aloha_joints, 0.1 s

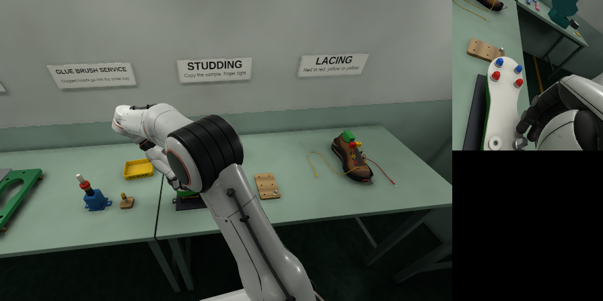R joints -29 36 78 -58 122 112, 555 187 145, 0 1 -100, -55 -83 -1, 22, tips 22 44 176, 34 88 178, 8 88 178, -14 57 94, -30 56 85. Torso joints 538. Base. Camera 24 139 761, 73 -17 -67, -22 -97 0
[-0.508, 0.625, 1.370, -1.015, 2.135, 1.962, 0.16, 0.022, 0.044, 0.176, 0.034, 0.088, 0.178, 0.008, 0.088, 0.178, -0.014, 0.057, 0.094, -0.030, 0.056, 0.085, 0.538, 0.000, 0.000, 0.000]

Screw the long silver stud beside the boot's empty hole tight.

[-0.581, 0.499, 1.570, -1.068, 1.847, 1.815, 0.17, 0.022, 0.044, 0.176, 0.034, 0.088, 0.178, 0.008, 0.088, 0.178, -0.014, 0.058, 0.094, -0.030, 0.056, 0.084, 0.538, 0.000, 0.000, 0.000]
